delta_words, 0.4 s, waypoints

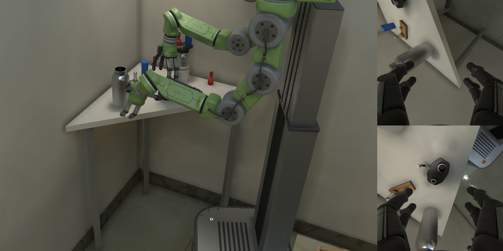R -49 987 1836, -12 99 -8, 54 0 -84, 108, tips 18 -62 147, 18 62 147, -18 62 147, -18 -62 147. L -180 996 1601, -38 71 59, -11 60 -79, 104, tips 18 60 146, 18 -60 147, -18 -60 147, -18 60 147. Base. Camera 1942, 3 57 82, 100 -6 0

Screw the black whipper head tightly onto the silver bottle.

R right 14 down 21 away 16 tipaway 6 ccw 41 tipright 3 close 1t500500500i500500500m500500500r500500500 L left 8 down 36 away 83 tipnear 10 cw 27 tipleft 33 open 1t500500500i500500500m500500500r500500500 B500500500
